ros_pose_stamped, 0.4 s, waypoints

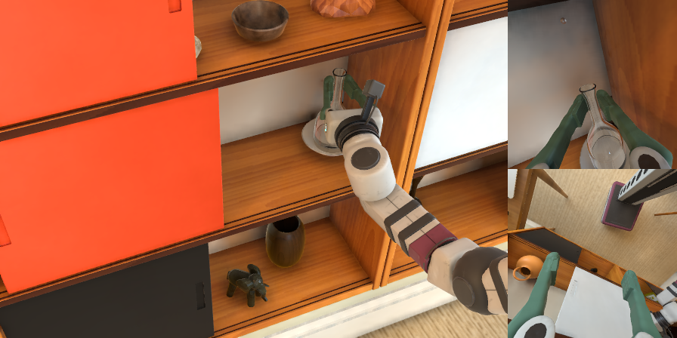R 271 -288 302, 0 0 -100, 0 100 0, 100. L 673 71 138, 87 -49 0, -49 -87 0, 15. Camera 14 749 856, 57 -43 -70, -60 -80 0
right_pose: {position: {x: 0.2713, y: -0.2877, z: 0.3020}, orientation: {x: 0.000, y: -1.000, z: 0.000, w: 0.000}}
right_gripper: {position: 0.1000}
left_pose: {position: {x: 0.6731, y: 0.0714, z: 0.1384}, orientation: {x: 0.684, y: -0.179, z: 0.685, w: 0.176}}
left_gripper: {position: 0.0152}

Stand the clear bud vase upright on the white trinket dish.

right_pose: {position: {x: 0.2712, y: -0.2876, z: 0.3020}, orientation: {x: 0.000, y: -1.000, z: 0.000, w: 0.000}}
left_pose: {position: {x: 0.6733, y: 0.0719, z: 0.1299}, orientation: {x: 0.685, y: -0.178, z: 0.684, w: 0.176}}
left_gripper: {position: 0.0117}
